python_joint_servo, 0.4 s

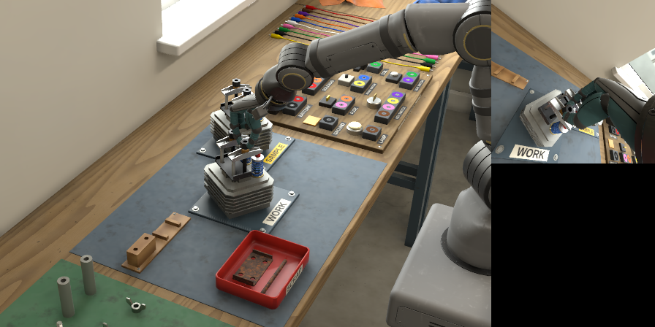R joints -37 10 -32 111 -20 29 41, 520 26 160, 0 2 -100, 94 -33 -1, 5, tips 12 27 103, 15 51 105, 6 38 53. Torso joints 498. Base. Camera 9 1082 887, 36 -75 -55, -90 -44 2
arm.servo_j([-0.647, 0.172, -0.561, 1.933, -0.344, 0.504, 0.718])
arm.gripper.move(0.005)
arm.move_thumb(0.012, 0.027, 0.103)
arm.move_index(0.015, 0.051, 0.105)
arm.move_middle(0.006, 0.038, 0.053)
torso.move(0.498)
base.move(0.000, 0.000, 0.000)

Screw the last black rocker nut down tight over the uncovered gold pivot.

arm.servo_j([-0.847, 0.526, -0.746, 1.560, -0.321, 1.133, 1.604])
arm.gripper.move(0.000)
arm.move_thumb(0.016, 0.040, 0.099)
arm.move_index(0.016, 0.036, 0.100)
